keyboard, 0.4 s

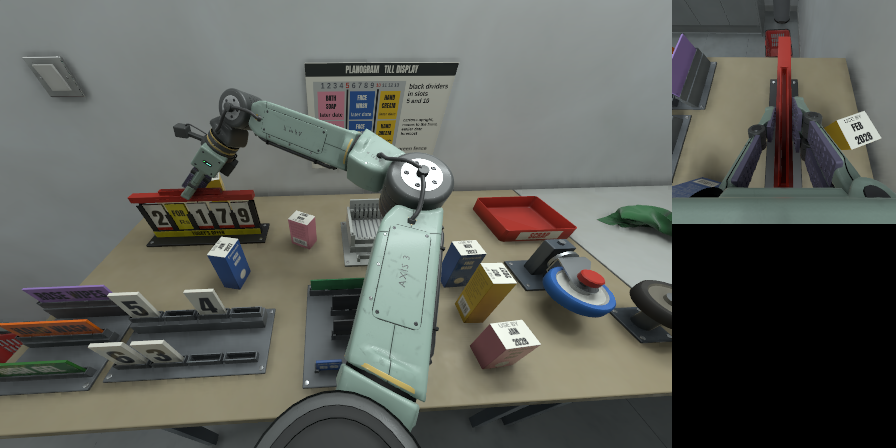R -355 297 480, -70 71 -4, -5 0 100, 20. Base. Camera 452, 0 65 76, 100 0 0

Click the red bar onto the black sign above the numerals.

> a1 f5 x20
